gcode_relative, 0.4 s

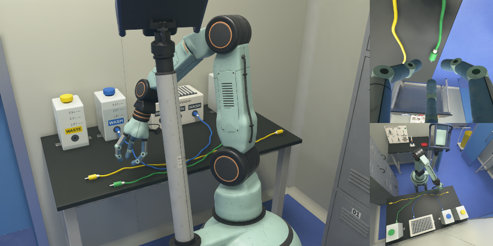R 253 253 888, -4 39 -92, -94 30 17, 36, tips 0 -26 147, 22 13 147, -22 13 147. Base. Camera -784 523 1521, 82 -39 -43, -43 -90 -1

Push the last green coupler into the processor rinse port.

G91 G1 X-14.6 Y34.3 Z-12.9 A-0.6 B0.0 C6.6 S35.9
